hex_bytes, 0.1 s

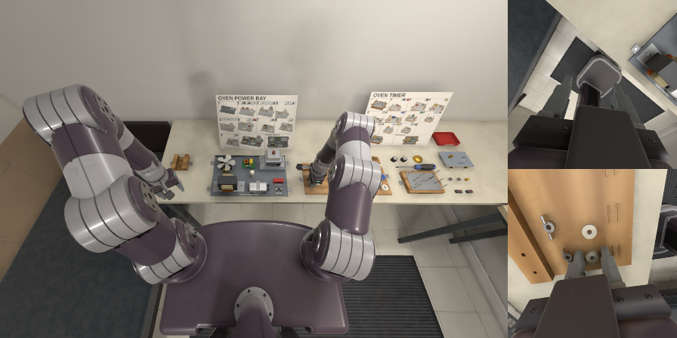R 298 888 428, 0 100 0, 0 0 -100, 29. L -328 703 297, 0 100 0, 88 0 47, 64. Base. Camera 909, 0 87 50, 100 0 0

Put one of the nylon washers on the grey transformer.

7FE802805800800800FFF800800800800800800522800800800
